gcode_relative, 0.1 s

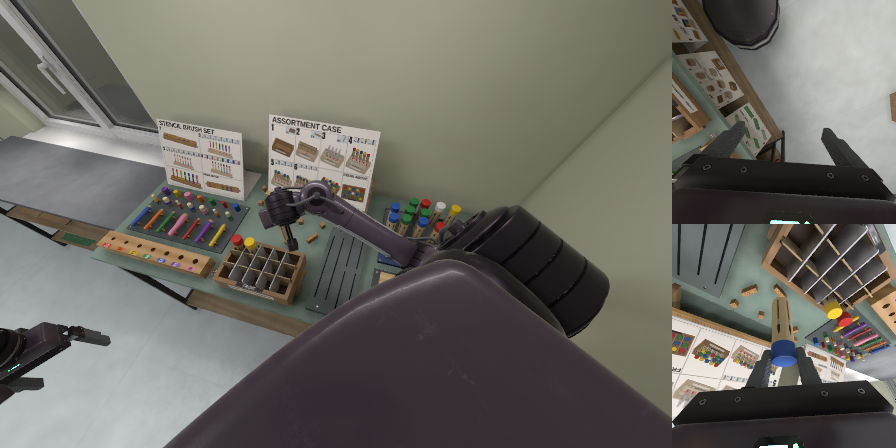R 542 -201 1070, 54 -15 -83, 25 97 -1, 34. L 510 343 1067, 0 0 -100, 0 100 0, 110. Base. Head -41 54. Camera 111 -47 1632, 44 -38 -81, -65 -76 0

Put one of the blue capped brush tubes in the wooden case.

T1 G91 G1 X10.7 Y19.5 Z0.6 A0.0 B0.0 C1.0 S30.6
